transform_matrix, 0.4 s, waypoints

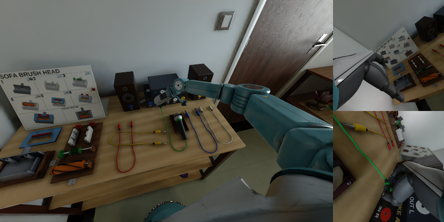R 643 -192 33, 41 -6 -91, 13 99 0, 3, tips 18 34 106, 18 58 108, 7 45 64. L 418 379 418, 0 0 -100, -100 0 0, 96, tips 15 12 123, 21 -106 124, 4 -106 125. Base. Head -23 47. Camera 162 -31 531, 63 -27 -73, -39 -92 0
right matrix: -0.902 0.127 0.413 0.643 0.114 0.992 -0.057 -0.192 -0.417 -0.004 -0.909 0.033; gripper: 0.003; thumb: 0.018 0.034 0.106; index: 0.018 0.058 0.108; middle: 0.007 0.045 0.064
left matrix: -0.001 -1.000 0.003 0.418 -1.000 0.001 0.000 0.379 0.000 -0.003 -1.000 0.418; gripper: 0.096; thumb: 0.015 0.012 0.123; index: 0.021 -0.106 0.124; middle: 0.004 -0.106 0.125
base: 0.000 0.000 0.000
head: -0.405 0.821

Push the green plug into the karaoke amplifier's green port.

right matrix: -0.900 0.130 0.417 0.660 0.117 0.991 -0.058 -0.195 -0.421 -0.004 -0.907 0.034; gripper: 0.000; thumb: 0.020 0.056 0.093; index: 0.023 0.037 0.093; middle: 0.007 0.045 0.063
left matrix: 0.000 -1.000 0.000 0.418 -1.000 0.000 0.000 0.379 0.000 0.000 -1.000 0.418
head: -0.402 0.820
